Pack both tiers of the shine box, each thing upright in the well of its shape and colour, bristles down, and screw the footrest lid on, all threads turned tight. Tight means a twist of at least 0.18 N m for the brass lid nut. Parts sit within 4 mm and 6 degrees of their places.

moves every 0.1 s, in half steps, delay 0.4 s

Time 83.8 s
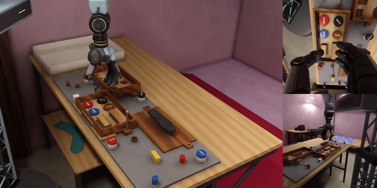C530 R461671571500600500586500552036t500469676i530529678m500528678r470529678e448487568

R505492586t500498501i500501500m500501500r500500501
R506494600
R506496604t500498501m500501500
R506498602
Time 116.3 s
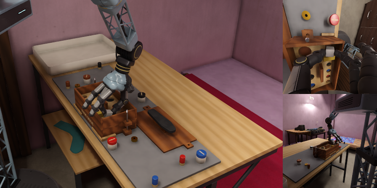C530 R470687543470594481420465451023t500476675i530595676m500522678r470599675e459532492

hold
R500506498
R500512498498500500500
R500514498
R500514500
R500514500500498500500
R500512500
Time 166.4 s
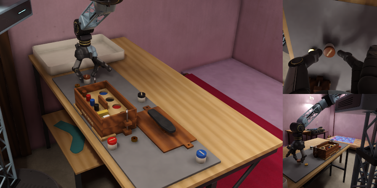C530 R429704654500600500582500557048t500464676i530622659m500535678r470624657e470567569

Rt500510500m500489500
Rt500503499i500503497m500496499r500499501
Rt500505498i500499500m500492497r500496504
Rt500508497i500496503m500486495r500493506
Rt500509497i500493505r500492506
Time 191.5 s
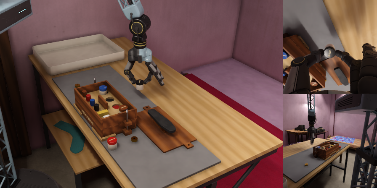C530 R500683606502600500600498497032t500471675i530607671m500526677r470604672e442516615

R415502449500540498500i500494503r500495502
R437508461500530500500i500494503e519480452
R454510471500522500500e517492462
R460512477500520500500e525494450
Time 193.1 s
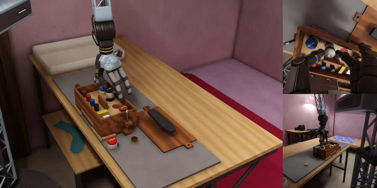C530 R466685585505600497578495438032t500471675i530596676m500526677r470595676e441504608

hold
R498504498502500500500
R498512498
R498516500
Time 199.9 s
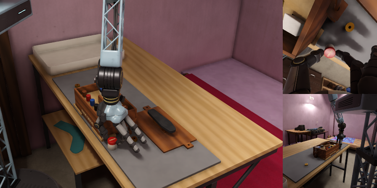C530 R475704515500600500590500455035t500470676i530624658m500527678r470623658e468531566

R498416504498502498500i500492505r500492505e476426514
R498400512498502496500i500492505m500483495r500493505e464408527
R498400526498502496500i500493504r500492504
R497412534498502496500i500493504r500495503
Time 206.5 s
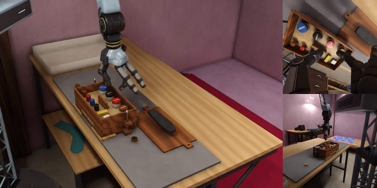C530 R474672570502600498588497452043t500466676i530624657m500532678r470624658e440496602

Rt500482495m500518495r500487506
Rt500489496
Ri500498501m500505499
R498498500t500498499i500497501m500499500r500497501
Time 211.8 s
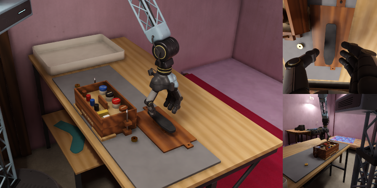C530 R526690551500600500585500553067t500454676i530544678m500544678r470544678e462532587

R502546498t500504499i500498499m500497499r500498499e508538498
R502542500t500501500i500499500m500498500r500498500e508536496
R498534502t500502500i500499500m500499500r500499500e506528496
R498524500t500506499i500497500m500497500r500497500e506520494
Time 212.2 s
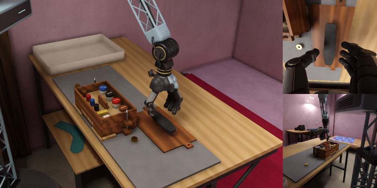C530 R526693551500600500586500552067t500454676i530543678m500544678r470544678e463533587

R500512500t500501500i500499500m500499500r500499500e502512500
Rt500505500i500497500m500497500r500497500e500502500
Rt500499500i500500501m500501500r500499500
Ri500500501m500501500r500500501
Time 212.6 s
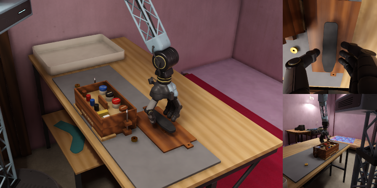C530 R526702551500600500585500552063t500456676i530542678m500542678r470542678e464541586

Rt500501500i500499500m500498500r500499500
Rt500505500i500494499m500494500r500495500
Rt500509500i500491499m500491500r500491499
Rt500511500i500489500m500489500r500489500
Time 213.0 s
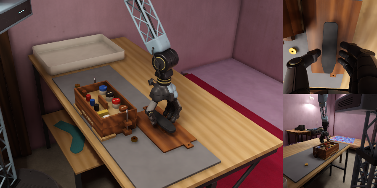C530 R526702551500600500585500552057t500459676i530540678m500540678r470540678e465542586

Rt500502500i500499500m500499500r500499500
Rt500507498i500498499m500498499r500498499
Rt500515495i500496498m500495498r500493498
Rt500521493i500491497m500491497r500489497
R500496500i500493498m500491498
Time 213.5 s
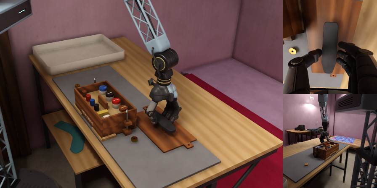C530 R526703551500600500585500552048t500463676i530534678m500534678r470534678e465542586

R500484500500502500500t500521494i500491498m500488497r500487497
R500466498
R500442498
R500422500r500486497e484440512
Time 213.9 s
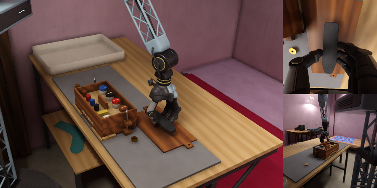C530 R526703551500600500585500552042t500466675i530531677m500532677r470533678e465542586

R500406502e480434516
R500400502e476430516
R498412498e476438512
R494430500e480452510
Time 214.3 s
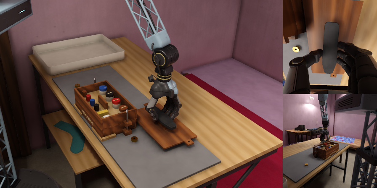C530 R526696550500600500586500551042t500467675i530530677m500532677r470533678e464536586

R486450504e482462510
R472464510e482464512
R442472517e474454516
R418474525e464442521
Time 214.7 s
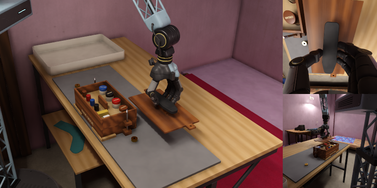C530 R526676551501600500586499551042t500467675i530530677m500532677r470533678e459521589

R403482532e462442519
R399488534e464446515
R399494532e468452511
R399496532e470456507
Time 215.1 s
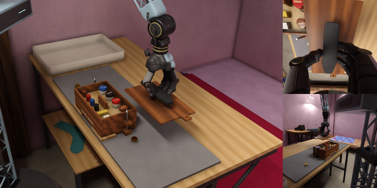C530 R519668553500600500586500551042t500467675i530530677m500532677r470533678e454511592

R401498532e472460502
R402498530e476464496
R410500528e482468490
R420502523e490474484
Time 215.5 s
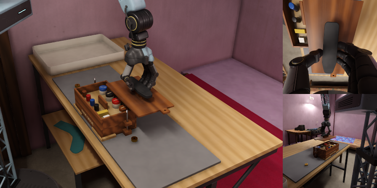C530 R497666560501600500586499551042t500467675i530530677m500532677r470533678e446498594

R432504521e496482480
R444506519e502488476
R458508513e506494476
R470508509e510500476
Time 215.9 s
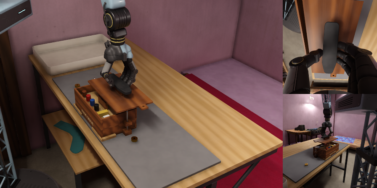C530 R476666567501600500586500551042t500467675i530530677m500532677r470533678e441489593

R484508504e510504482
R492506500e508506488
R498502500e504504494
Re500502500
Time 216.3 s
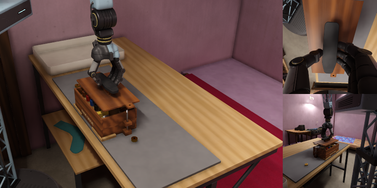C530 R464668571500600499586500551042t500467675i530530677m500532677r470533678e441486587

R500498500502500500500e498498502
hold
hold
hold
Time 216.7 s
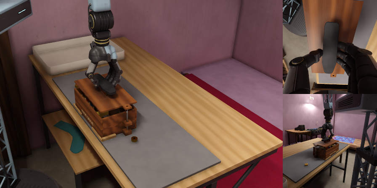C530 R462669571500600499586500551042t500467675i530530677m500532677r470533678e443486584

hold
R496500496500498500500
R496502494500496500500
R498504494
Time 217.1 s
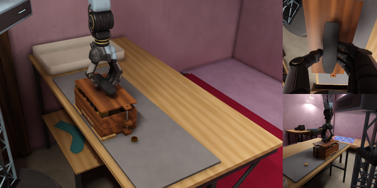C530 R462669571500600500586500551042t500467675i530530677m500532677r470533678e443487584

R498504498
R498506500
R498508498
R500508498
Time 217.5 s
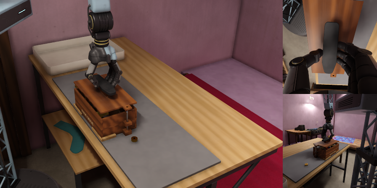C530 R461670570500600500585500553042t500467675i530530677m500532677r470533678e444487582

R500506500
R500504500
hold
hold
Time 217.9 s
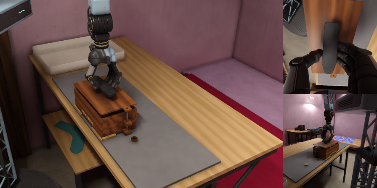C530 R461672570500600500585500553042t500467675i530530677m500532677r470533678e446488579

hold
hold
R498508500e506510502
R498516498e506520520
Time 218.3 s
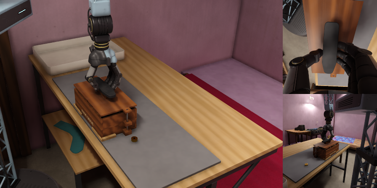C530 R461673570500600500585500553042t500467675i530530677m500532677r470533678e448489576

R500516500e502520528
R502512502e500516524
R502504500500500498500e498510514
Re498502504
hold
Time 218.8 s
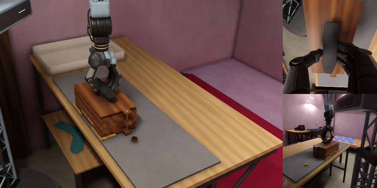C530 R461675570500600500585500553042t500467675i530530677m500532677r470533678e448491578

hold
hold
R500502498t500510497i500495499m500494499r500493498
Rt500499500i500499500m500499500r500499500
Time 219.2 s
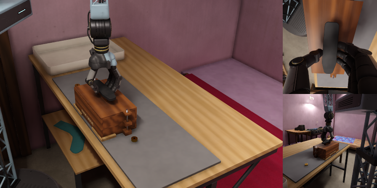C530 R461677571500600500585500553042t500467675i530530677m500532677r470533678e448493582

Ri500501500m500501500r500501500
hold
Rt500500499i500501500m500501500r500501500
Rt500499500i500501500m500501500r500501500
Rt500495500i500505500m500505500r500505500
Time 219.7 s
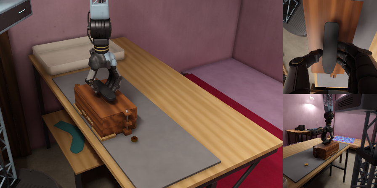C530 R461677571500600500585500553042t500467675i530531677m500532678r470533678e448493582

Rt500492501i500508501m500508500r500508500
Rm500506500r500505500
hold
Rt500498500
hold
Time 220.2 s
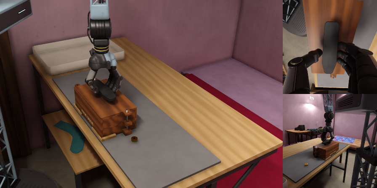C530 R461677570500600500585500553050t500463675i530534677m500536678r470537678e448493582

R500488500e496488488
R500470500e484472490
R498454498e468460513
R496448500e457458537
R498458502e461470539
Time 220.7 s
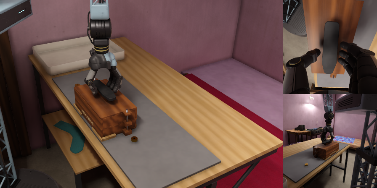C530 R461677570500600500585500553060t500457676i530540678m500540678r470541678e448493582

R500480500498500502500e478488522
Re494500510
hold
hold
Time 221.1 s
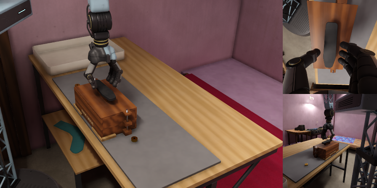C530 R461668570501600501585499553060t500457676i530540678m500540678r470541678e442486584

R498500500
hold
hold
hold
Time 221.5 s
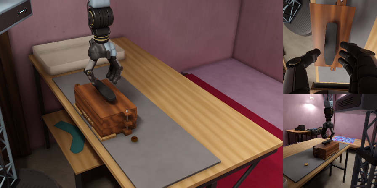C530 R461665570500600500585500553060t500457676i530540678m500540678r470541678e440484587

R500498500500498500500t500503500i500496500m500497500r500497500
R498494504500494500500t500507500i500493500m500493500r500493500
R490490514500488500500t500510500i500490500m500490500r500490500
R480490528500480500500t500510500i500495500m500496500r500495500e484486508
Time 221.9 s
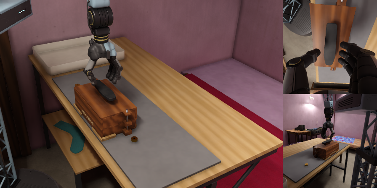C530 R461666570500600500585500553060t500457676i530540678m500540678r470541678e440484587

R467490553500464500500t500505500i500495500m500496500r500495500e480484510
R453492573500448500500t500501500i500499500m500500501r500499500e476482516
R447494583500440500500t500505499i500496500m500496500r500496500e476486522
R445498587500438500500t500501500i500499500m500499500r500499500e475490530
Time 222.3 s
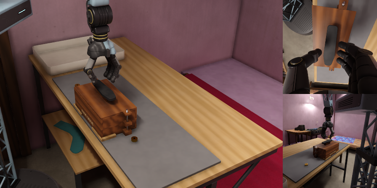C530 R460664572500600500582500557050t500462676i530534678m500535678r470535678e438483588

R445498587502438500500t500502500e471494543
R443500587502438500500t500506498i500496499m500496499r500497499e463498555
R444500589500438500500t500500501i500501500m500499500r500499500e455500563
R443500587500440500500t500499500i500501500
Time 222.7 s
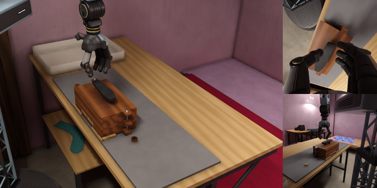C530 R450663589500600500552500585040t500468676i530529678m500531678r470530678e434479591

R445500587500440500500i500502500
R447504585500438502500
R447518585500438502500
R449534581500440500500
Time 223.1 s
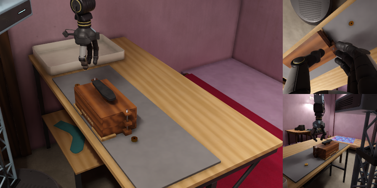C530 R437663608500600500507500600035t500471675i530528678m500529678r470529678e425479603

R457552569502440500500
R463570557502438500500
R475584542502438500500
R483590530502442500500
